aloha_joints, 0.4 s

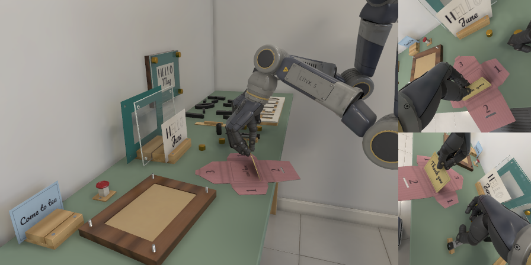R joints 45 17 -64 97 36 -72 -33, 444 -68 882, 0 0 -100, 59 81 0, 18, tips 17 24 106, 17 70 108, 6 43 75, -10 40 66, -21 39 59. L joints -14 8 -8 105 -12 -97 38, 403 105 891, -27 -10 -96, -90 -32 29, 0, tips 16 -39 125, 22 -51 126, 4 -53 124, -12 -52 122, -27 -49 109. Torso joints 668. Base. Camera 257 795 1201, 36 -86 -35, -93 -37 -4
[-0.249, 0.139, -0.136, 1.830, -0.212, -1.694, 0.670, 0.00, 0.016, -0.039, 0.125, 0.022, -0.051, 0.126, 0.004, -0.053, 0.124, -0.012, -0.052, 0.122, -0.027, -0.049, 0.109, 0.784, 0.297, -1.109, 1.685, 0.622, -1.264, -0.576, 0.19, 0.017, 0.024, 0.106, 0.017, 0.070, 0.108, 0.006, 0.043, 0.075, -0.010, 0.040, 0.066, -0.021, 0.039, 0.059, 0.668, 0.000, 0.000, 0.000]

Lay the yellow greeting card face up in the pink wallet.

[-0.248, 0.139, -0.134, 1.821, -0.212, -1.685, 0.672, 0.13, 0.016, -0.031, 0.125, 0.022, -0.060, 0.126, 0.004, -0.063, 0.125, -0.012, -0.061, 0.122, -0.028, -0.060, 0.109, 0.783, 0.297, -1.109, 1.685, 0.622, -1.263, -0.575, 0.19, 0.017, 0.023, 0.107, 0.017, 0.070, 0.108, 0.006, 0.043, 0.075, -0.010, 0.040, 0.066, -0.021, 0.039, 0.059, 0.668, 0.000, 0.000, 0.000]
